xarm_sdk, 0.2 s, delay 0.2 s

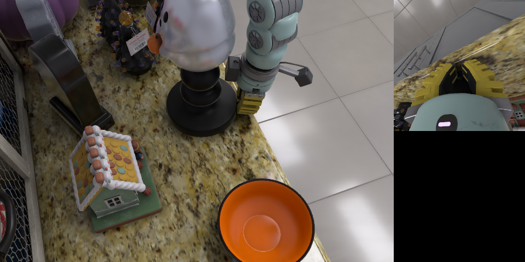R 210 108 22, 6 -15 -99, 92 40 0, 11. Camera 655 244 637, -46 -27 -84, -44 90 -4
arm.set_servo_cartesian([210.3, 108.2, 21.7, 180.0, 9.2, 113.6])
arm.set_gripper_position(104)

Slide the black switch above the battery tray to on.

arm.set_servo_cartesian([205.5, 105.8, 21.5, 180.0, 9.3, 113.6])
arm.set_gripper_position(132)
